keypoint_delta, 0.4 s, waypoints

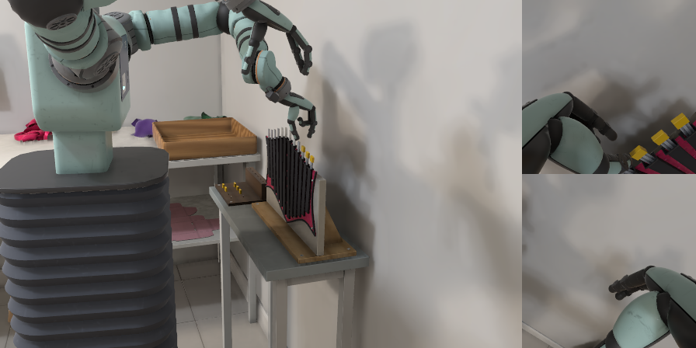R 24 98 927, 0 100 0, 99 0 14, 81, tips 13 -10 103, 18 89 104, 3 90 105. L 102 296 1287, 7 99 9, -94 10 -33, 11, tips 13 -23 105, 13 -56 106, 6 -36 62. Base. Camera 581, 0 29 96, 100 0 0

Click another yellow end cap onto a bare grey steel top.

R500500501500500500500500500t500500500 L441481634498501494506500497t500500500i500500500m500500500 B500500500
